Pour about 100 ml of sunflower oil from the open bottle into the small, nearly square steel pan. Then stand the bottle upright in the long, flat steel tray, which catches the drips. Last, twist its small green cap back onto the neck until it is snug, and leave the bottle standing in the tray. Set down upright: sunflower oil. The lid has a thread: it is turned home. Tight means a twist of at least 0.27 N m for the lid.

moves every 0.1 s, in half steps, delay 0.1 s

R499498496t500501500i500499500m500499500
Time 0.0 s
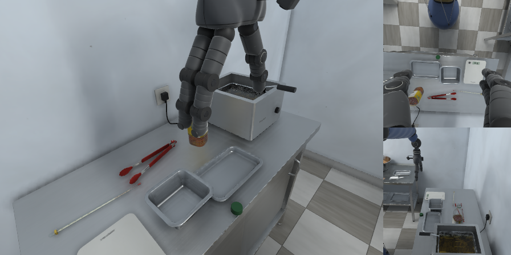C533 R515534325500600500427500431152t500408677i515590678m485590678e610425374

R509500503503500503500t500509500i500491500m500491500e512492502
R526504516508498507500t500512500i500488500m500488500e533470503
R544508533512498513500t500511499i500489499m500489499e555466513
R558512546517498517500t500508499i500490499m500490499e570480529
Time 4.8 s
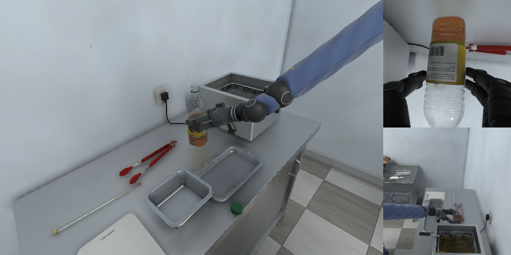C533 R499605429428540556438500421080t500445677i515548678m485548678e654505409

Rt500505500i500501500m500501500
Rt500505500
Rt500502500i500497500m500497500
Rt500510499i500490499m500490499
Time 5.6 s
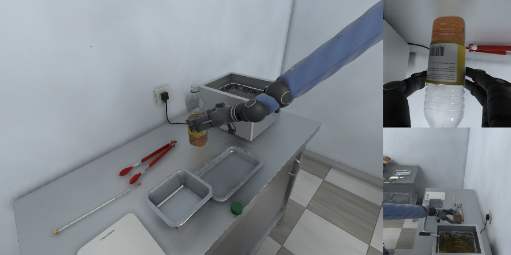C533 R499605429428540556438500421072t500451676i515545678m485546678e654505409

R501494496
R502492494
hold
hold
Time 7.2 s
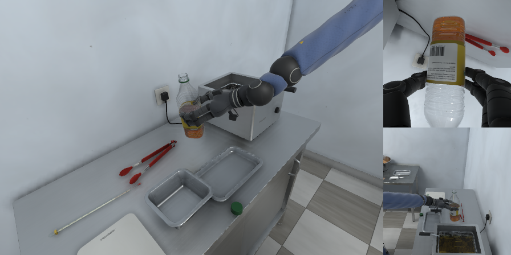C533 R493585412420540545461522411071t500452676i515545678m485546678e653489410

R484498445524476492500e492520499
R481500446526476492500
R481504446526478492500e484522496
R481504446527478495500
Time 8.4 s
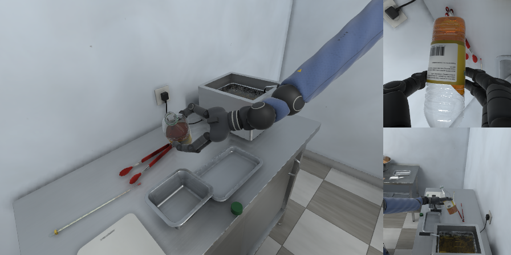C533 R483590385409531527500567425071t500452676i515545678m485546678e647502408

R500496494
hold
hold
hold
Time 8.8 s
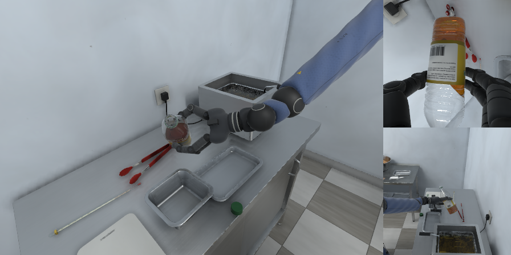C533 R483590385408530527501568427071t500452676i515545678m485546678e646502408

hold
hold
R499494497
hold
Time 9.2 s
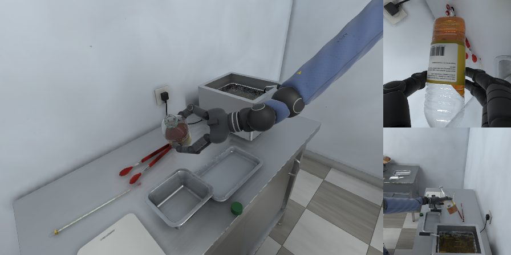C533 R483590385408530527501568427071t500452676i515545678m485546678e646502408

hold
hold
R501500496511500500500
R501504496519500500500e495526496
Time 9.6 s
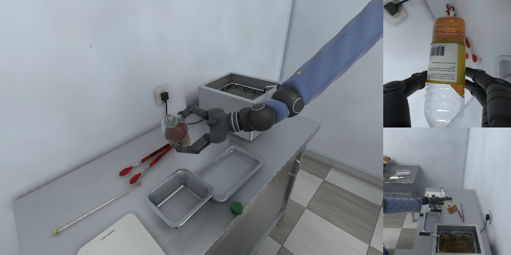C533 R483590385408530527501568427071t500452676i515545678m485546678e646502408

R501506496523500500500e499544496
R503508499526500499500
R501508498530500500500e484530492
R501510498533500501500e484542490
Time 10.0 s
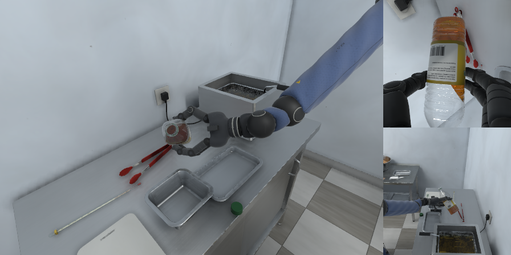C533 R483592385408526531502579439071t500452676i515545678m485546678e645507407

R501512496533500501500e493558489
R501510498535500502500e496560488
R501512498535500502500e495564485
R501512498533500501500e488552485
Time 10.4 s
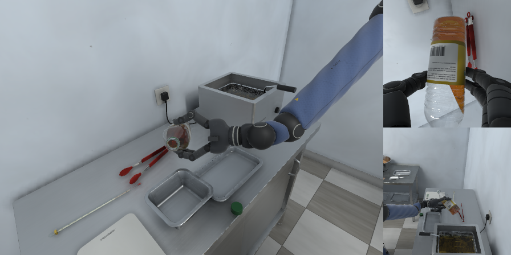C533 R483595386408517536501591460071t500452676i515546678m485546678e643517405

R501510498532500501500e492548487
R501508498529500502500e497552486
R501508498525500501500e494544487
R500504500523500502500e485524488
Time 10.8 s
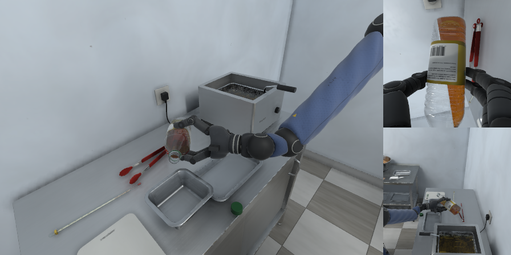C533 R483598386408509538501598479071t500452676i515546678m485546678e642527402

R501504498521500501500
R501502496518500502500
R501500498515502501500e496522492
R501500496511500500500e505528493
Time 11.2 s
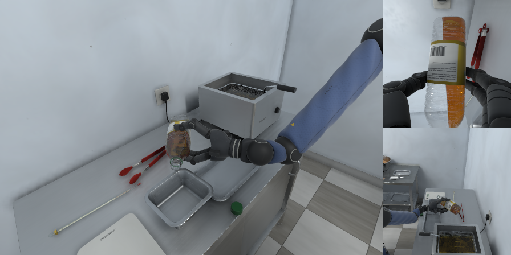C533 R483599386408503539500600492071t500452676i515546678m485546678e640530400

R501500496508500501500e511528493
Re510524495
hold
R499496497502500501500
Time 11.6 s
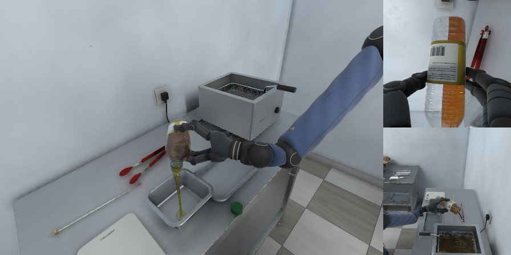C533 R483600386408502539500600497071t500452676i515546678m485546678e641535399

hold
hold
hold
hold
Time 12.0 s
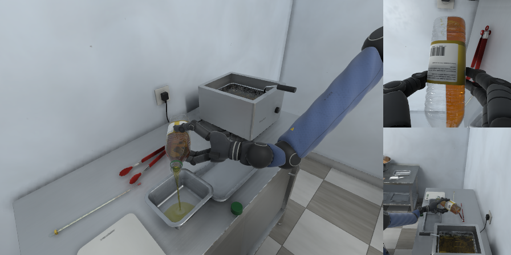C533 R483600386408501539500600497071t500452676i515546678m485546678e641536399

hold
hold
hold
hold
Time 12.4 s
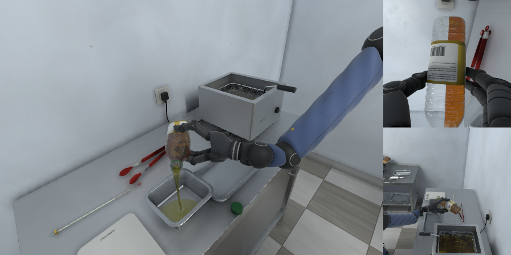C533 R483600386408501539500600497071t500452676i515546678m485546678e641536399

hold
hold
hold
hold
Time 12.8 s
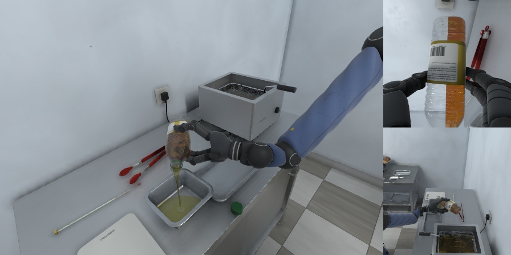C533 R483600386408501539500600497071t500452676i515546678m485546678e641536399

hold
hold
hold
hold
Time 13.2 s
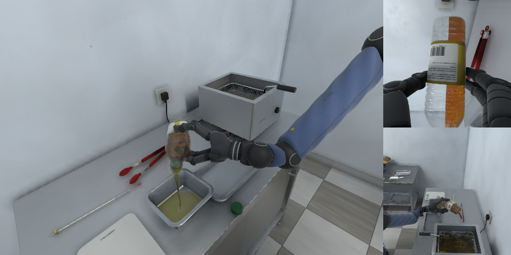C533 R483600386408501539500600497071t500452676i515546678m485546678e641536399

hold
R501494496
hold
hold
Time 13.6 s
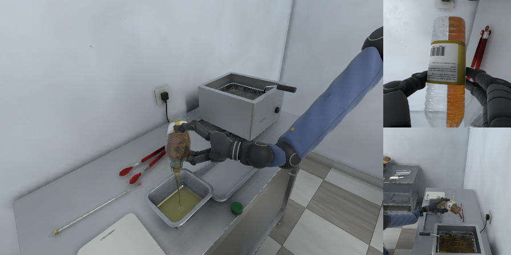C533 R483600386408501539500600497071t500452676i515546678m485546678e641536399

hold
hold
hold
hold
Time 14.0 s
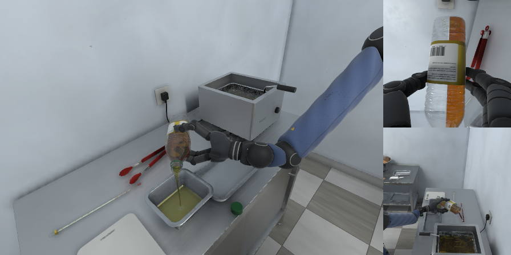C533 R483600386408501539500600497071t500452676i515546678m485546678e641536399

hold
R499494497500500500500
R499492496492500499500
R499488496483500500500
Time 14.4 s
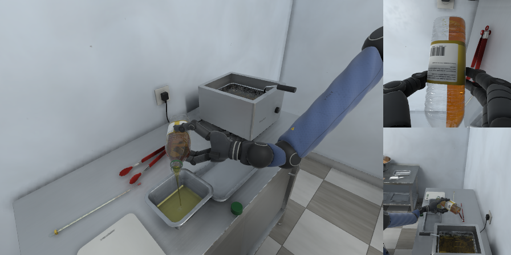C533 R483600386408502539500600496071t500452676i515546678m485546678e641536399

R502484494475500499500
R502480494470500500500
R502478494468500499500
R500478494467500499500
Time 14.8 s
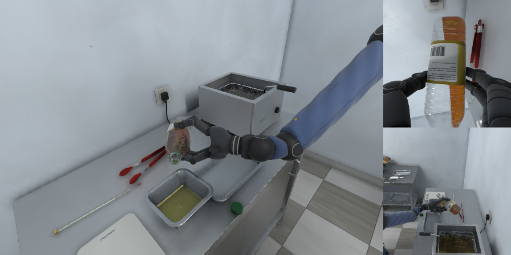C533 R483597386408510538500597477071t500452676i515546678m485546678e646534401

R500478494466500500500
R499478496466500500500e528478512
R500480494467498499500
R500476494467498499500
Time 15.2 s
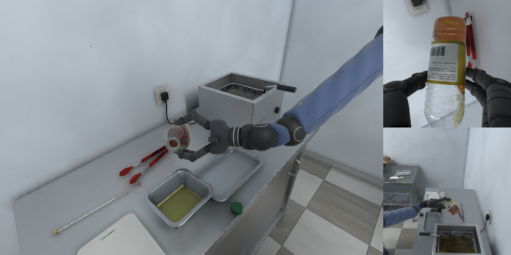C533 R483594385408519535500588452071t500452676i515546678m485546678e652530404

R501478496467500499500
R501476496466500500500
R506476496466498500500
R512476496465498498500
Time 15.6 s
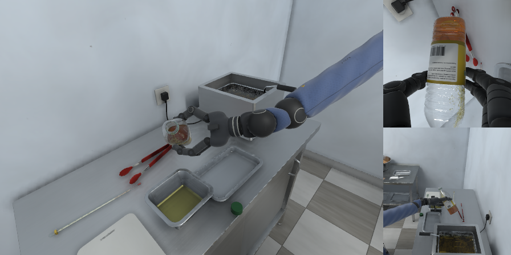C533 R484591385408528529500573431071t500452676i515546678m485546678e657528406

R522474493465498498500
R534476493467496499500e547480511
R550480490467496499500e560478511
R563480491467494499500e571476511
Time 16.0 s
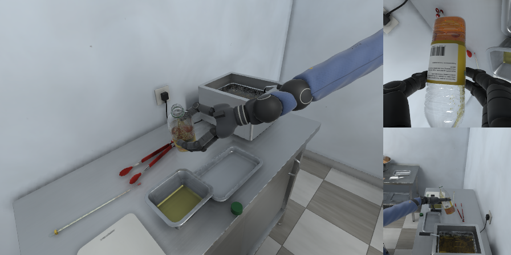C533 R489587384408535519502552415071t500452676i515546678m485546678e666525408

R574486488467494499500
R581490487467494499500
R588500487467492499500
R590510486467492499500
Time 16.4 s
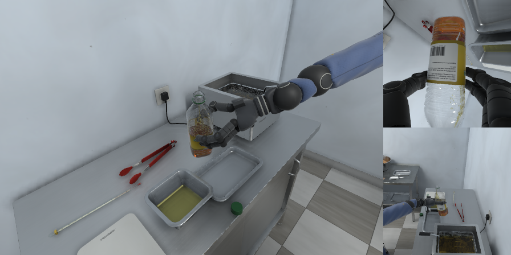C533 R505586382408539506506529404071t500452676i515546678m485546678e683521409

R579518486469492497500e579494494
R565526490474494497500e562498493
R545530493479496499500e541504493
R530532494485496499500
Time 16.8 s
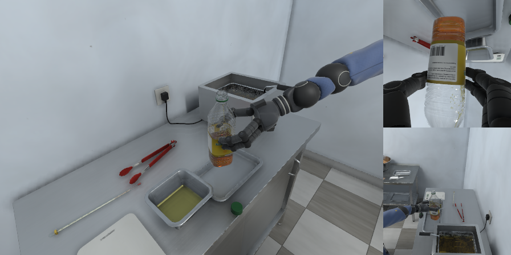C533 R521591379409541493510507401071t500452676i515546678m485546678e699520409

R517524495490498498500
R510514495494498500500
hold
R501498496
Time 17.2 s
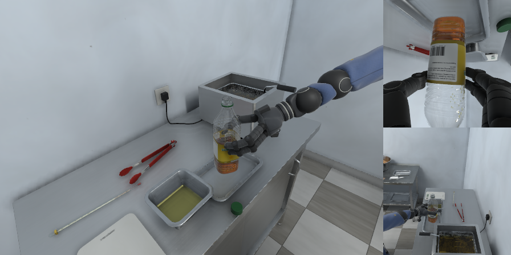C533 R524596379409541489512500401071t500452676i515546678m485546678e703522408

R499496496500500500500
hold
hold
R501502498
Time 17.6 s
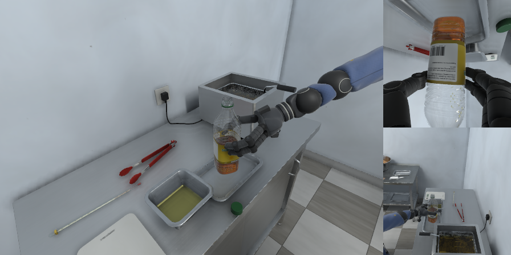C533 R524596379409541489512500401071t500452676i515546678m485546678e703522408

R501512498
R501520498
R501524496
R501522496
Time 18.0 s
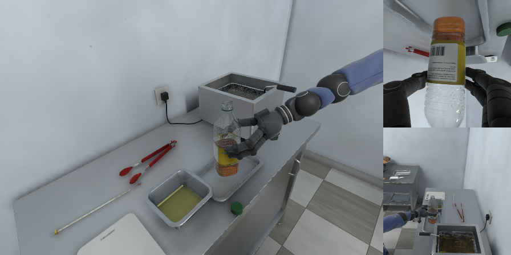C533 R524600379409541489512500401071t500452676i515546678m485546678e702524407

R499518496
R501512498
R501506498
R501504498
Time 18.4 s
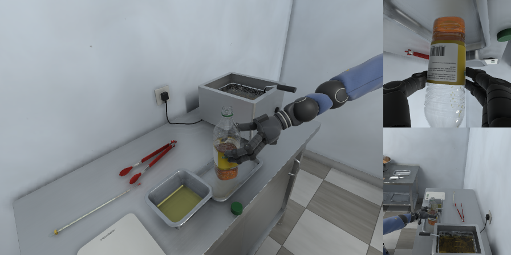C533 R524604379409540489512500401071t500452676i515546678m485546677e702526407

R501504498500500500500
hold
hold
R501498496t500520497i500483498m500484498
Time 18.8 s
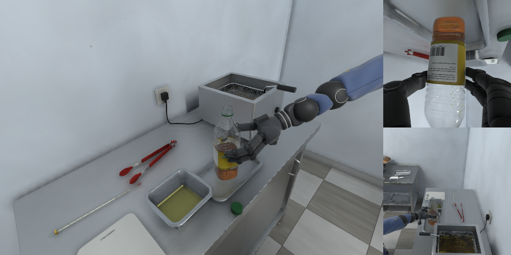C533 R524604379409540489512500401071t500452676i515546678m485546677e702527407

Rt500509499i500492499m500493499
R499496497t500499500i500501500m500501500
Rt500498500i500502500m500502500
Rt500498500i500503500m500503500
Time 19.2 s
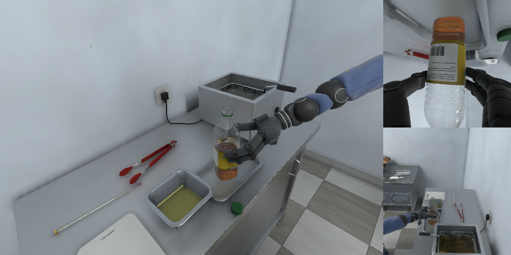C533 R524603379409540489512500401075t500450676i515547678m485548678e702527407

R503496497t500497500i500503500m500503500
R511496498t500491500i500510500m500509500
R523496500t500490500i500510500m500509500
R540494502t500493500e537486496
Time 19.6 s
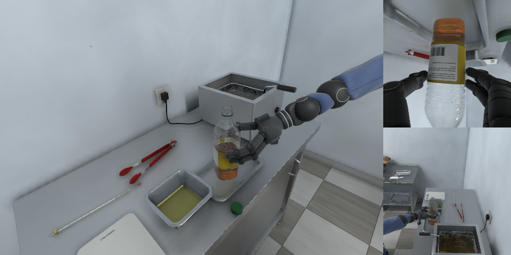C533 R525603379409540489512500401087t500444676i515554678m485554678e703526406

R555490501i500503500m500503500e551480495
R573486503
R585488499505498498500
R578494483520490490500
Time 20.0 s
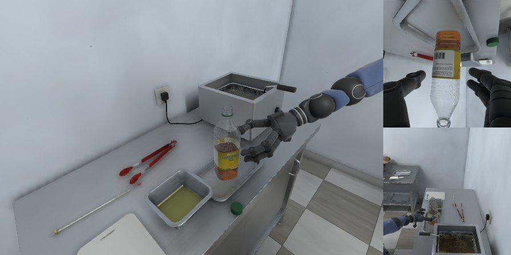C533 R538602381409541489512500401096t500439676i515559678m485558678e713523405

R559500466536482483500
R536504453542476477500
R524504451545472476500e485460512
R517506453543470475500e471462515
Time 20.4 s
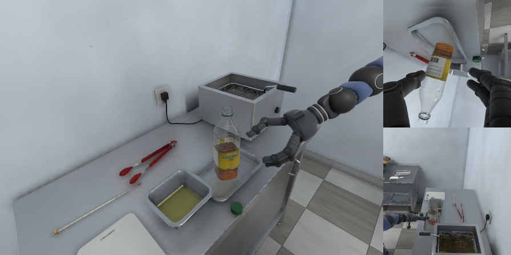C533 R550602374416553490526522406097t500439676i515559678m485558678e722516404

R514506454543470475500e460462517
R511506453541468474500
R504506453539466474500
R498506457537464473500
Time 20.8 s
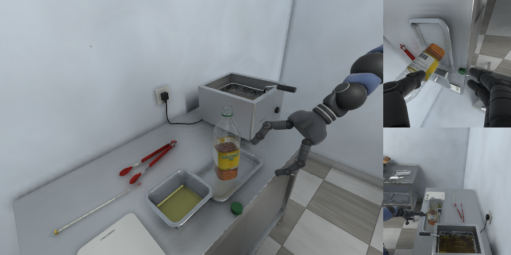C533 R554605365428569491550543424097t500439676i515559678m485559678e714509408

R494506457535462472500
R490506458533462474500
R483506458531460473500e382456515
R478506460530458470500e366452511
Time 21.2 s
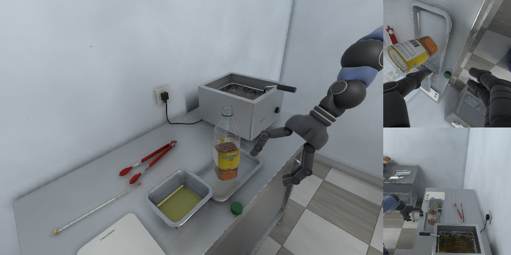C533 R553607357443582492574548453097t500439676i515559678m485559678e697503411

R473506463528458470500e356450504
R466508464525458471500e354452498
R459508466523456470500
R453508466522454470500
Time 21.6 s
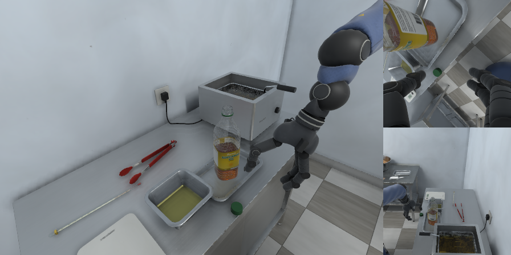C533 R548610350461592494592538487097t500439676i515559678m485559678e670493412

R446508466519454471500
R439508468517454470500
R432508469513454469500
R435508474510460472500e355470442
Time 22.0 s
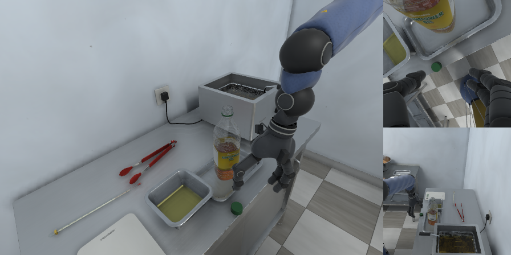C533 R538612344482598497596518523097t500439676i515559678m485559678e638486406

R439506480508466477500e380478444
R452504485506474483500
R464502487503480486500
R479500493503488492500
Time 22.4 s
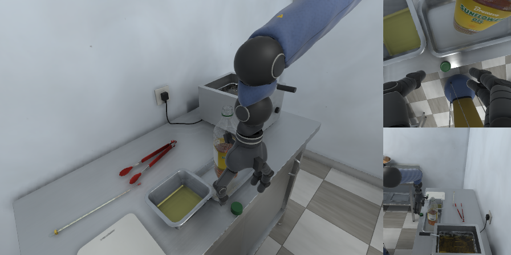C533 R527614341498600499589502545097t500439676i515559678m485559678e613481394

hold
R499498497
hold
hold
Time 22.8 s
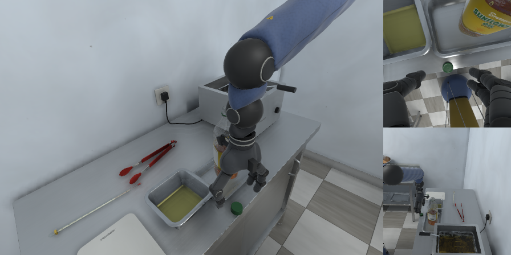C533 R525614341500600500588500548097t500439676i515559678m485559678e607480391

R501512496t500510500i500492500m500491500
R501524496t500514500i500488500m500487500
R503534497i500488500m500487500
R503536499t500511500i500488500m500488500
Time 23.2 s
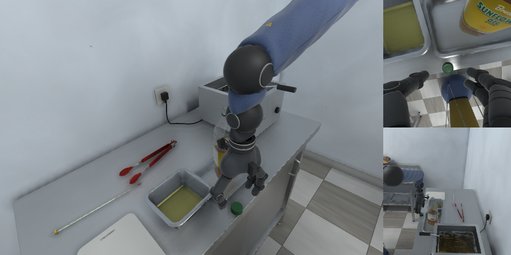C533 R525618340500600500588500548078t500450676i515550678m485549678e607482391

R503536499t500502500i500498500m500498500
R501532498t500509499i500493499m500493499
R499528496t500501500i500499500m500500501
R499524496t500508499i500493499m500494499
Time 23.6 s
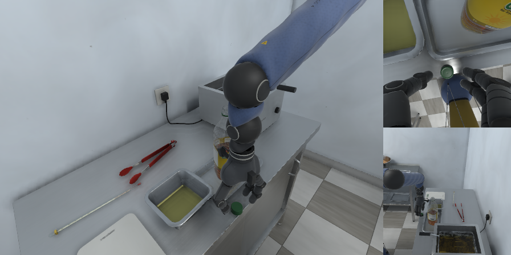C533 R525626341500600500588500548061t500458676i515542678m485541677e606488391

R501520498t500501501i500497501m500498501
R501518498t500506500i500496500m500495500
R501512498t500498501i500500501m500500501
R501508496
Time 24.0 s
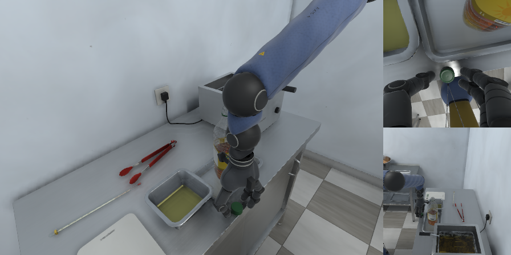C533 R525630341500600500588500548053t500462676i515538678m485538678e606491390

Ri500501500
Rt500499500m500501500
R499502497500498500500
hold
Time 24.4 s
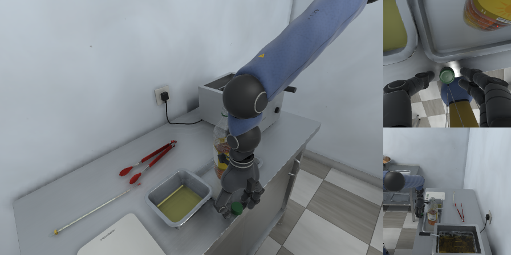C533 R526631341500600500588500548056t500460677i515539678m485539678e605492390

Rt500499500
Rt500504500i500496500m500495500
R498496495t500505500
R496492494i500495500m500494500
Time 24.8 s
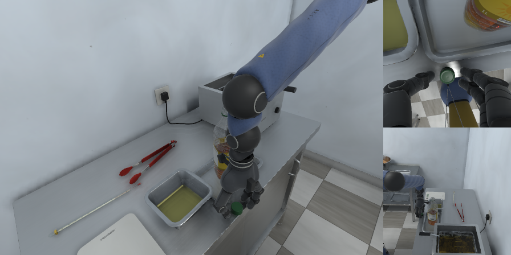C533 R525631341500600500588500548051t500463676i515537678m485536678e605492390

Rt500505500i500495500m500494500
R499494497t500505500i500495500m500494500
Rt500505500i500495500m500494500
Rt500505500i500496500m500494500
